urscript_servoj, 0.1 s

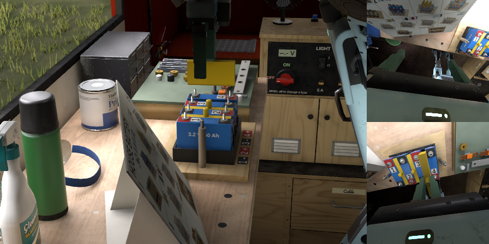R joints 138 22 -103 104 116 -83 77, 415 -56 241, -1 -1 -100, 1 -100 1, 13. L joints 4 126 36 111 -51 92 -142, 375 340 345, 0 0 -100, 0 -100 0, 110. Torso joints 467. Base. Camera 228 1389 669, 16 -91 -39, -99 -17 -2
servoj([2.4040, 0.3816, -1.7955, 1.8176, 2.0259, -1.4490, 1.3437]) # right
rq_move(226) # right
servoj([0.0635, 2.2074, 0.6370, 1.9326, -0.8921, 1.6063, -2.4776]) # left
rq_move(0) # left
set_torso([0.467])
set_base([0.000, 0.000, 0.0000])

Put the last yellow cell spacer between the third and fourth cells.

servoj([2.3761, 0.3699, -1.8074, 1.8355, 1.9952, -1.4152, 1.3695]) # right
rq_move(255) # right
servoj([0.0643, 2.2064, 0.6370, 1.9335, -0.8920, 1.6060, -2.4772]) # left
